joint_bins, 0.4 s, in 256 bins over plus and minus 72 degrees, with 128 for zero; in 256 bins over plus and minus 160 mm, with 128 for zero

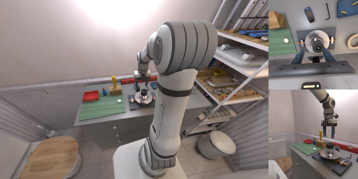R joints 10 10 114 0 57 -2, 487 -72 193, 0 0 -100, -13 -99 0, 65. Torso joints 510. Base. Camera 1 127 664, 68 -20 -70, -28 -96 0

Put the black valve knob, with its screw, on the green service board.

132 127 133 128 123 123 151 128 128 128 128
